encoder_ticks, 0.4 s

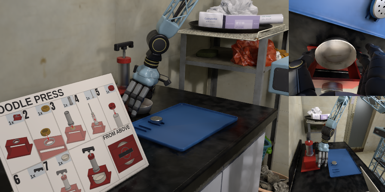R joints 21 58 26 101 -61 17 -53, 796 10 40, 26 8 -96, -21 98 2, 116, tips 0 -73 176, 30 95 176, 0 66 178, -30 108 170. Torso joints 611. Camera -167 1133 537, 61 -73 -30, -77 -64 1
2284,2710,2348,3195,1355,2246,1441,116,0,-73,176,30,95,176,0,66,178,-30,108,170,611

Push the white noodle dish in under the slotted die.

2215,2642,2205,3303,1299,2065,1534,133,0,-81,176,30,119,162,0,75,178,-30,121,160,611
